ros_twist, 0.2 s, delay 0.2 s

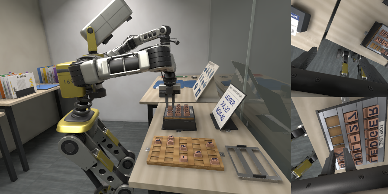R 424 -9 865, 0 0 -100, 97 -23 0, 21. L 446 276 1067, 0 0 -100, 0 -100 0, 110. Base. Camera 274 -892 1183, 2 96 -28, 100 -3 -5

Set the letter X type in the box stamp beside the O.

right_twist: {linear: {x: 0.000, y: 0.001, z: -0.024}, angular: {x: 0.00, y: 0.00, z: 0.00}}
right_gripper: {position: 0.000}
left_twist: {linear: {x: 0.000, y: 0.000, z: 0.000}, angular: {x: 0.00, y: 0.00, z: 0.00}}
left_gripper: {position: 0.110}
cmd_vel: {linear: {x: 0.000, y: 0.000}, angular: {z: 0.00}}
